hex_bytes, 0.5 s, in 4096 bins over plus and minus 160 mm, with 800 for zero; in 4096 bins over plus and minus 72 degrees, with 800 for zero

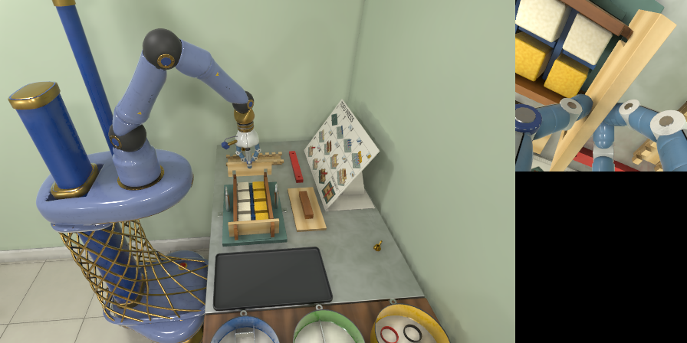R -47 674 948, 5 100 0, -7 0 100, 7, tips 0 -17 146, 5 6 143, -7 7 143. Base. Camera 817, -1 60 80, 100 2 0

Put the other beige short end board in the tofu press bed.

8058058BA7CC7F9802FFF800800800800800800800800800800800800
